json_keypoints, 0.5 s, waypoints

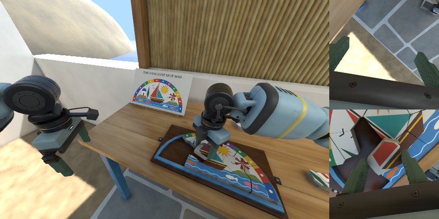R 500 -121 77, 0 -1 -100, -87 -49 1, 55. L 427 298 111, 0 0 -100, -97 -22 0, 110. Base. Camera 230 7 422, 83 6 -55, 7 -100 0
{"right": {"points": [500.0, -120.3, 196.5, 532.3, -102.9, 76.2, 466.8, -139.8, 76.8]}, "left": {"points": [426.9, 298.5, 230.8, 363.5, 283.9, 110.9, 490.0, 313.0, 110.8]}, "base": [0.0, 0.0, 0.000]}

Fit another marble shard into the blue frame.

{"right": {"points": [504.8, -110.4, 190.5, 527.1, -98.4, 70.5, 482.5, -123.5, 70.6]}, "left": {"points": [427.3, 297.2, 230.9, 364.0, 282.5, 110.9, 490.5, 311.6, 110.8]}, "base": [0.9, -0.4, 0.000]}
